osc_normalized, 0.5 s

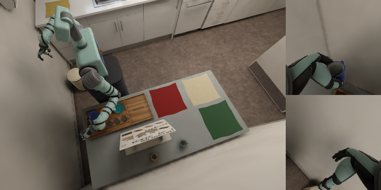R 398 -294 1112, 1 0 -100, 100 0 1, 72, tips 13 -3 105, 18 81 105, 3 82 106. L 231 475 1009, 48 -37 -80, -68 -73 -7, 49, tips 13 -13 104, 18 -77 107, 3 -72 105. Base. Camera -167 765 2066, -13 -38 -92, -93 35 -2

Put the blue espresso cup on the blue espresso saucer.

[0.000, 0.003, -0.002, 0.004, 0.012, 0.000, -0.79, 0.000, 0.000, 0.000, 0.000, 0.000, 0.000, 0.000, 0.000, 0.000, -0.107, -0.592, -0.044, 0.000, -0.007, -0.582, 0.17, 0.000, 0.000, 0.000, 0.000, 0.000, 0.000, 0.000, 0.000, 0.000, 0.000, 0.000, 0.000]
